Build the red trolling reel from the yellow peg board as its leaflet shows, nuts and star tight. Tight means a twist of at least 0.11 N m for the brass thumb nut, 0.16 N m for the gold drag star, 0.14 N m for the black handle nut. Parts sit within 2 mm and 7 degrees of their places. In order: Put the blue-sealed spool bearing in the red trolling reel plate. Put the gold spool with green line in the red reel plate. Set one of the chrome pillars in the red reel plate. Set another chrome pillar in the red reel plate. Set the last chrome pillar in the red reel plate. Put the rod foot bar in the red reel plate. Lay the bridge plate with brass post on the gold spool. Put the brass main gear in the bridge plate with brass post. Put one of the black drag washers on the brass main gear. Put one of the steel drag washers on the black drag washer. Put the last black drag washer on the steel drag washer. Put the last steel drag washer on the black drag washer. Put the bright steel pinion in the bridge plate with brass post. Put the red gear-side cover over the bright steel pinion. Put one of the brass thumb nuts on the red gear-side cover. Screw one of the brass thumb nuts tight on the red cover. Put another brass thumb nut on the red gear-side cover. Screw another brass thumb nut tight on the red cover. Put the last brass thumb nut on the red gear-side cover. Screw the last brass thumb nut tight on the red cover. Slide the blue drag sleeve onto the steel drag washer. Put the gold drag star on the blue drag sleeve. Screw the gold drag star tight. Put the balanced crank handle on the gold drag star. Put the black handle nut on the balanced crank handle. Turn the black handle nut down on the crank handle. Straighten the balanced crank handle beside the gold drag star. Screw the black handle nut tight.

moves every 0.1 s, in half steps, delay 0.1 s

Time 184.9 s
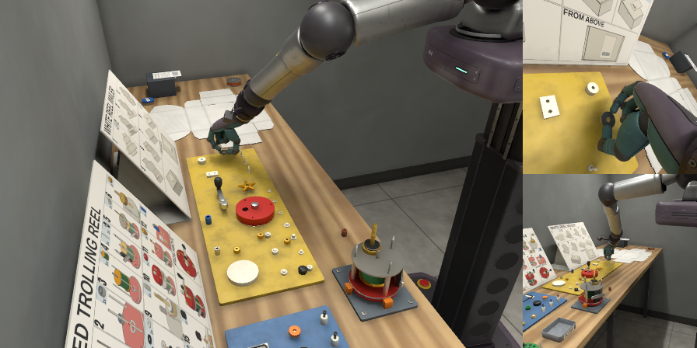C531 R469643517498600501415498553013t517527607i518565608m507545563r490542557l478541552e529541442

R574462393e545468380
R577472387497498499500e555476381
R578474386e562476386
R578476386e568472392
R578476386497498499500e576470394
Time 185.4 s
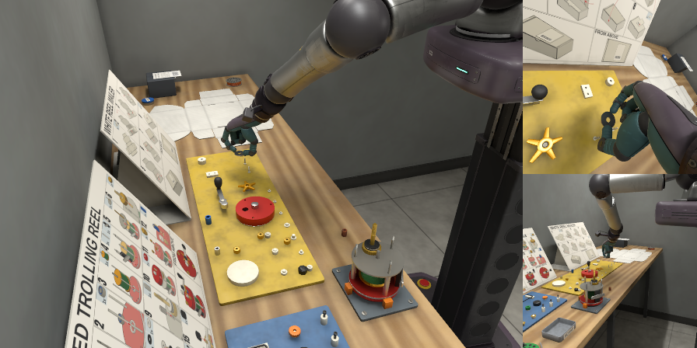C531 R483635496498600500414498552013t517527607i518565608m507545563r490542557l478541552e539535418

R579476387e582466400
R579476387e590464404
R578476386e595458413
R577476387497498499500e598454418
R577476387e606448425
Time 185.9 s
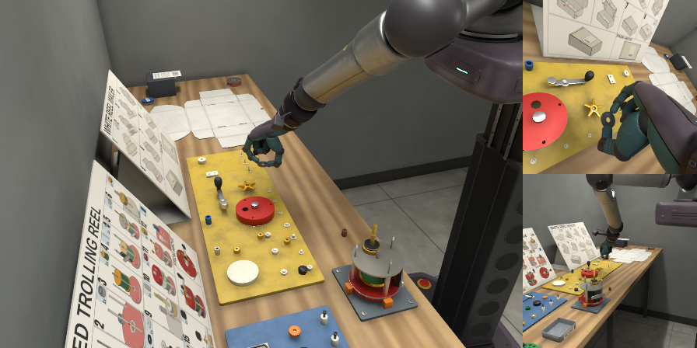C531 R499630472498600499414499551013t517527607i518565608m507545563r490542557l478541552e556528396

R578476388
R579474387
R579474387497498499500
R578476386
R577476387
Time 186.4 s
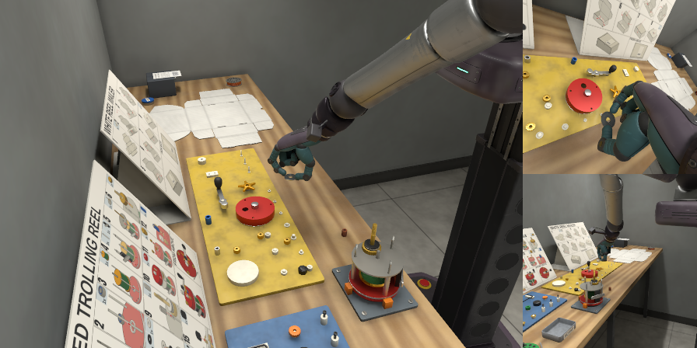C531 R515625448498600498414499550013t517527607i518565608m507545563r490542557l478541552e579517383

R577476387498498501500
R578476388
R579476387
R578474386497498499500
R578474386
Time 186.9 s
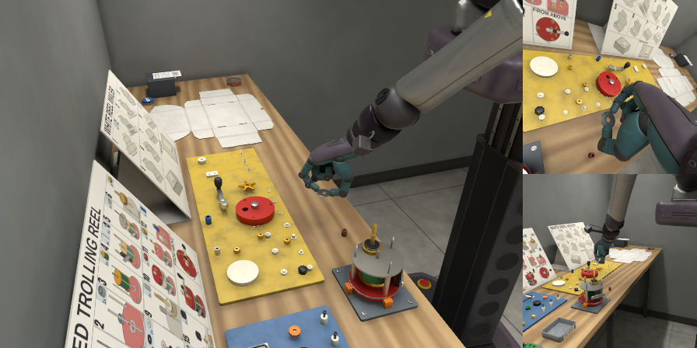C531 R530620424497600497413499549013t517527607i518565608m507545563r490542557l478541552e604503379

R574476390
R571478397e574448523
R559488416
R540504441
R521514469
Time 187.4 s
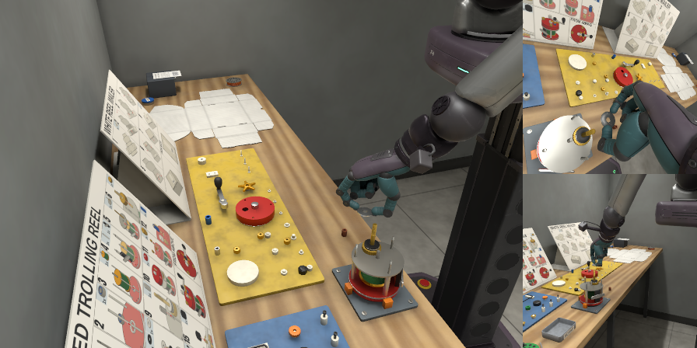C531 R546615402497600496413500549013t517527607i518565608m507545563r490542557l478541552e622492383

R509514488
hold
hold
R501500502498498501500
hold
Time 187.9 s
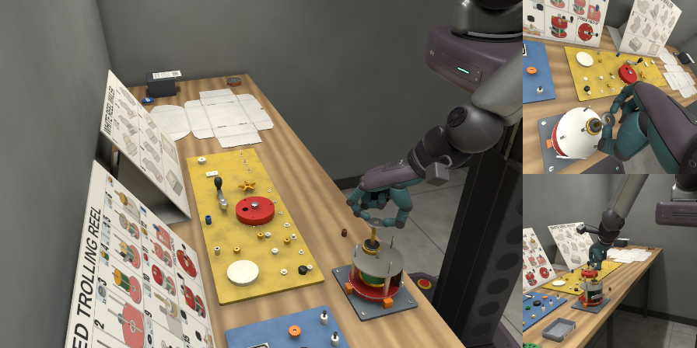C531 R548618397498600496413500549013t517527607i518565608m507545563r490542557l478541552e624493382

hold
hold
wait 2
R499498503
R498498504
hold
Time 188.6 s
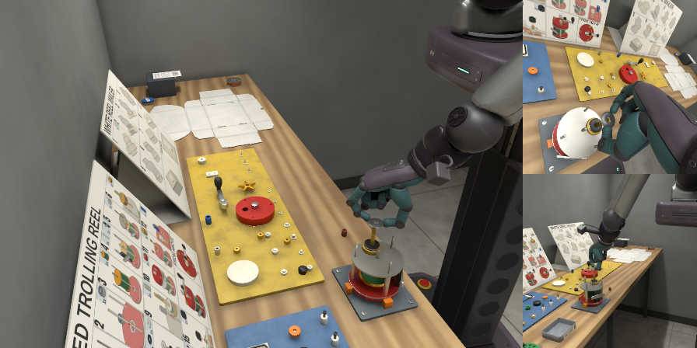C531 R548618397497600495412500548013t517527607i518565608m507545563r490542557l478541552e624493382

hold
hold
R502502503
R502504503
hold
R501504502t500504497i501495499r500501499l500500499
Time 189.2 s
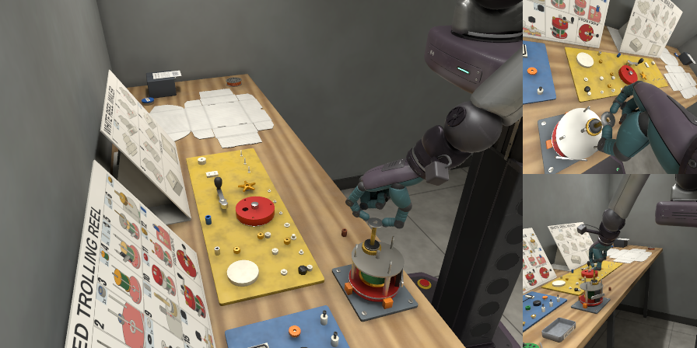C531 R548618398497600495412500548013t517527607i518565608m507545563r490542557l478541552e624494382

R501504502
R501504502
R501504502
R501504502
hold
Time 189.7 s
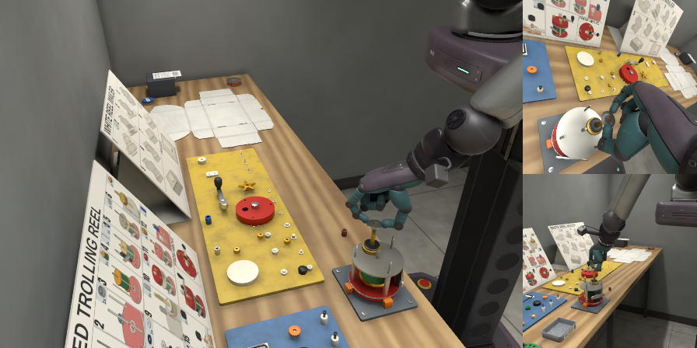C531 R548619398497600495412500548012t518528606i518566609m507545563r490543556l478541551e624495382

hold
hold
R499516503
R499532503
R499548503
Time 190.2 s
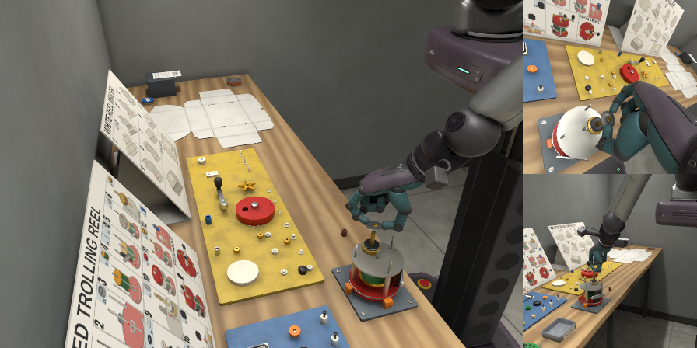C531 R548620398497600495412500548012t518528606i518566609m507545563r490543556l478541551e624496382

R499552503
R499544503
R499532503
R499518503t499502499i501493496
hold
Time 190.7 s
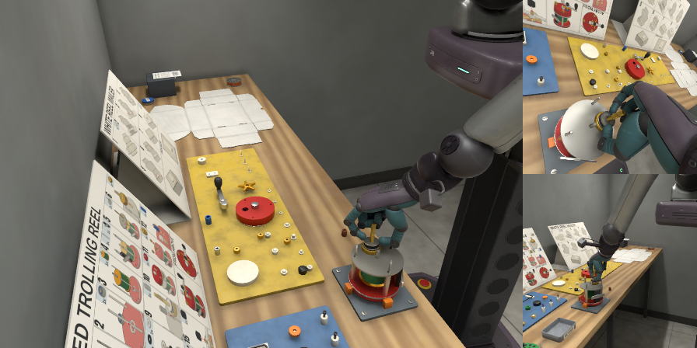C531 R548629398497600496412500548012t518528606i518566609m507545563r490543556l478541551e624505379

hold
hold
hold
Rt500502499i501496499
Rt500501500i500499500
Rt500498500i500502500
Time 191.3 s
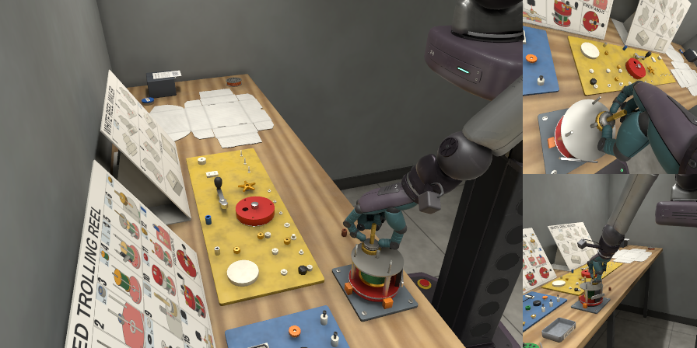C531 R548630398497600495412500548012t517528607i518565608m507545563r490543556l478541551e624506378

Rt499496500i499504500
Rt499493500i499508500m500500502r500499501l500499501
Rt499495500m500499505r500498504
Ri500503499m500500506r500499504l501498505
Rm500500506r500499507l501499504
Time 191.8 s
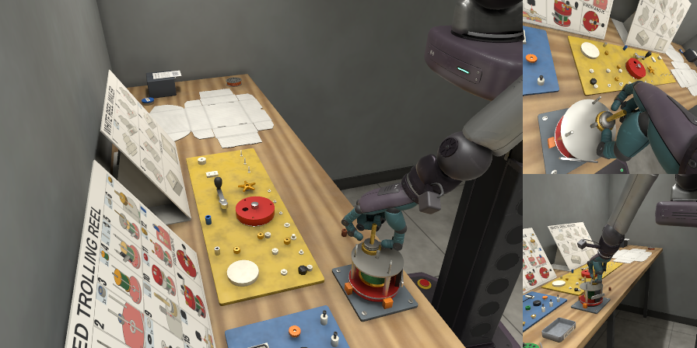C531 R548630398497600495412500548022t516521607i517572608m507544565r490542557l478541552e624506378

Rm500500505
Rm500499504r500499505l500501503
Rt500501500r500500502
Rm500500502r500500501l500500502
hold
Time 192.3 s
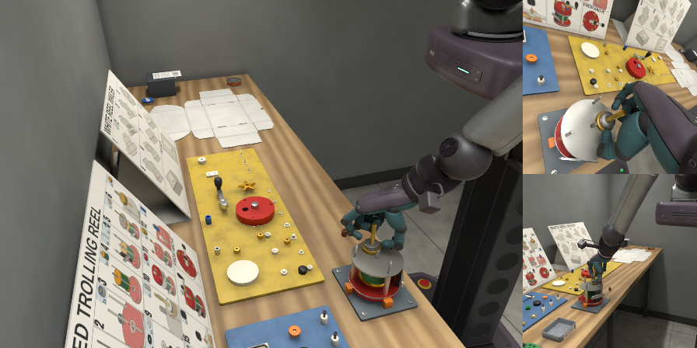C531 R548630398497600495412500548022t516521607i517572608m507543573r490540565l478540558e624506378

Rl501500501
R501498502r500500501l501500501
R501488502
R501476502l500499501
R501462502
R501454502
R501454502
